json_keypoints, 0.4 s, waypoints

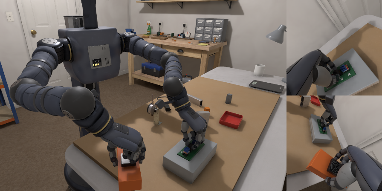R 689 -245 901, 0 1 -100, 54 84 0, 34, tips 15 14 124, 16 80 125, 6 45 62, -10 43 56, -22 41 51. L 716 17 836, -1 0 -100, -99 -13 1, 2, tips 15 -34 125, 16 -59 125, 6 -44 74, -10 -41 65, -21 -39 59. Base. Camera 1019 -478 1282, -69 60 -41, 65 76 1
{"right": {"points": [688.8, -246.1, 1020.9, 674.3, -268.0, 900.8, 703.2, -222.6, 901.1], "thumb": [15.2, 13.9, 124.3], "index": [15.6, 80.0, 125.1], "middle": [6.0, 45.4, 62.5], "ring": [-10.0, 42.9, 55.7], "little": [-21.7, 41.3, 51.1]}, "left": {"points": [716.5, 17.2, 955.5, 704.9, 15.5, 835.6, 726.9, 18.4, 835.5], "thumb": [15.2, -34.2, 124.7], "index": [15.7, -59.0, 125.0], "middle": [6.5, -43.8, 73.7], "ring": [-9.9, -40.5, 65.5], "little": [-21.3, -39.3, 58.7]}, "base": [0.0, 0.0, 0.000]}

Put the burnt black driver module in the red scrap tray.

{"right": {"points": [688.8, -245.6, 1021.6, 678.3, -261.3, 901.5, 699.2, -228.8, 901.7], "thumb": [17.5, 47.8, 115.4], "index": [19.2, 45.0, 115.1], "middle": [6.0, 44.7, 63.3], "ring": [-10.2, 42.7, 55.6], "little": [-21.4, 41.3, 51.2]}, "left": {"points": [716.2, 17.4, 964.6, 706.2, 15.8, 844.6, 726.0, 18.3, 844.6], "thumb": [18.2, -58.6, 114.9], "index": [19.7, -39.2, 116.3], "middle": [6.5, -43.8, 69.5], "ring": [-9.8, -40.5, 61.2], "little": [-20.0, -39.9, 54.6]}, "base": [0.2, 0.0, 0.000]}
